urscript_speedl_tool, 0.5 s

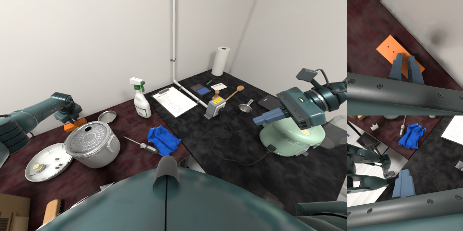R 274 286 239, -70 71 8, 13 1 99, 0. L -603 535 450, -41 90 15, 38 1 93, 13. Base. Head -2 47. Camera 581, 0 74 68, 100 0 0

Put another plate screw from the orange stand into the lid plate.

speedl(in_tool([0.000, 0.000, 0.000, 0.00, 0.00, 0.00]), a=5) # right
rq_move(248) # right
speedl(in_tool([-0.006, 0.001, 0.014, 0.00, 0.00, 0.00]), a=5) # left
rq_move(224) # left
set_base([0.000, 0.000, 0.000])
set_head([0.00, 0.00])
